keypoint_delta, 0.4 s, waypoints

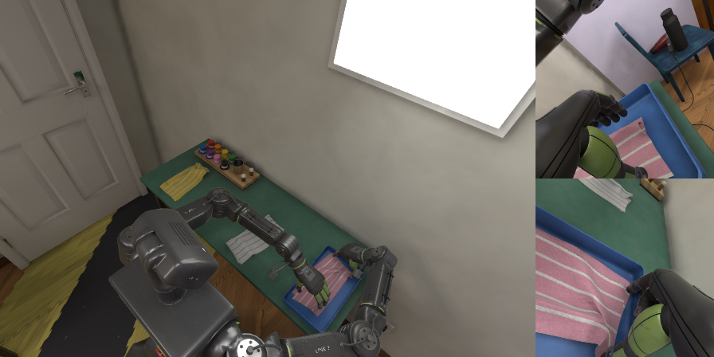R 355 1058 557, 1 100 0, -58 0 81, 63, tips 15 -6 125, 15 100 125, 6 44 74, -10 40 66, -21 39 60. L 198 1027 412, 13 98 -12, -74 18 65, 75, tips 15 -2 124, 21 -92 126, 4 -92 126, -12 -92 122, -28 -93 108. Base. Camera 1076, 3 72 69, 100 -5 0

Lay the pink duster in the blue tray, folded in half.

R498496501484499523522500470t501520501i501480503m500500495r500500495l501501496 L499496500500500502506497497t500501500i500500500m500500500r500500500l500500500 B500500500
